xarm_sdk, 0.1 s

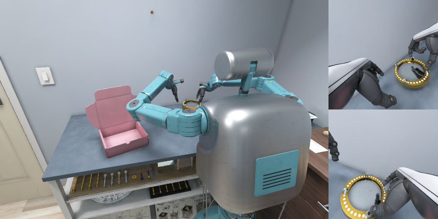R 623 -42 96, 9 32 -94, 97 -24 1, 44, tips 15 6 124, 15 87 125, 6 44 74. L 619 124 134, -6 -31 -95, -97 24 -2, 44, tips 15 -6 124, 15 -87 126, 6 -44 74. Base. Camera -435 484 644, 85 -22 -48, -25 -97 -1
right.set_servo_cartesian([623.0, -42.0, 96.4, 179.3, -19.7, 76.5])
right.set_gripper_position(388)
right.move_thumb(15.3, 6.4, 124.0)
right.move_index(15.4, 86.8, 125.2)
right.move_middle(6.2, 43.5, 74.3)
left.set_servo_cartesian([619.3, 124.0, 134.4, -179.0, -18.3, -104.2])
left.set_gripper_position(392)
left.move_thumb(15.2, -6.1, 124.4)
left.move_index(14.8, -87.2, 125.8)
left.move_middle(6.1, -43.6, 74.3)
base.move(0.0, 0.0, 0.0)

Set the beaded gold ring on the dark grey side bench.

right.set_servo_cartesian([626.4, -71.2, 88.5, 178.7, -20.7, 79.7])
right.set_gripper_position(386)
right.move_thumb(15.2, 6.5, 124.0)
right.move_index(15.4, 87.0, 125.2)
right.move_middle(6.1, 44.1, 74.1)
left.set_servo_cartesian([644.6, 89.9, 106.6, -178.5, -20.3, -101.4])
left.set_gripper_position(395)
left.move_thumb(15.4, -6.1, 124.6)
left.move_index(14.9, -87.3, 126.0)
left.move_middle(6.1, -43.6, 73.7)
base.move(-0.1, 0.1, 0.0)
